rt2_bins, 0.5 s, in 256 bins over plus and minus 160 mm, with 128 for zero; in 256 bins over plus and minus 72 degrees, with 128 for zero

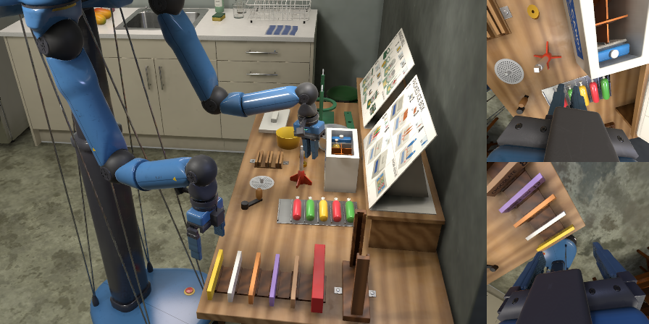R 519 -248 195, 0 0 -100, 0 -100 0, 94. L 546 333 161, 10 3 -99, 99 -5 10, 16. Base. Camera 1141 -1042 1063, -45 72 -53, 86 52 -3

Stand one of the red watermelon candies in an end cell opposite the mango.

0 128 128 128 128 128 128 0 117 80 62 125 137 170 210 128 128 128
